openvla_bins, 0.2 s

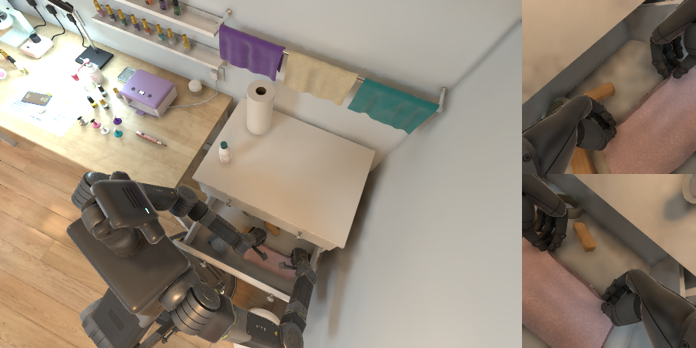R 153 412 1329, -20 48 85, 22 -83 52, 1, tips 17 41 123, 21 59 126, 3 57 125, -12 52 122, -28 54 110. L -6 339 1353, -2 56 83, -60 66 -46, 0, tips 17 -44 122, 22 -59 126, 4 -56 125, -12 -51 122, -28 -53 109. Base. Camera 1397, 5 -41 -91

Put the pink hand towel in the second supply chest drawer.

128 128 130 131 128 128 0 128 128 128 128 128 128 128 128 128 128 128 128 128 128 128 128 128 130 130 130 127 0 128 128 128 128 128 128 128 128 128 128 128 128 128 128 128 128 128 128
